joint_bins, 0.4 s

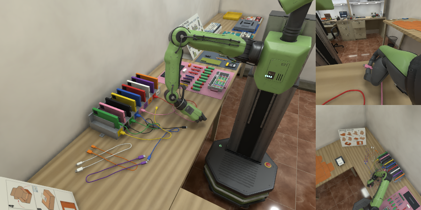R joints -59 126 103 51 82, 302 -273 29, -54 20 -81, 34 94 1, 1, tips 18 36 105, 19 58 107, 6 46 62, -10 43 56. Torso joints 612. Base. Camera 1116 -25 789, -65 -42 -63, -52 85 -2

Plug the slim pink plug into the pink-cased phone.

148 98 141 96 139 1 128 128 128 128 128 128 128 128 128 128 128 128 126 128 128 128
